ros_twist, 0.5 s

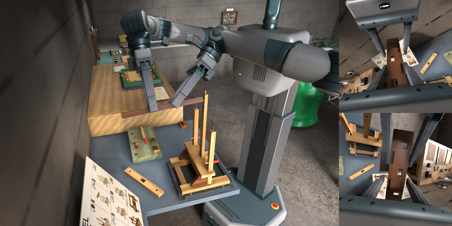R 752 90 425, 12 46 -88, 37 80 47, 78. L 689 119 431, 77 3 -63, -36 -81 -47, 60. Base. Camera 1054 623 759, -49 -71 -50, -81 58 -3

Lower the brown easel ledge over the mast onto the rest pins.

right_twist: {linear: {x: -0.013, y: -0.044, z: 0.050}, angular: {x: -0.01, y: -0.02, z: 0.05}}
right_gripper: {position: 0.078}
left_twist: {linear: {x: -0.001, y: 0.001, z: 0.000}, angular: {x: 0.00, y: 0.00, z: 0.00}}
left_gripper: {position: 0.049}
cmd_vel: {linear: {x: 0.000, y: 0.000}, angular: {z: 0.000}}
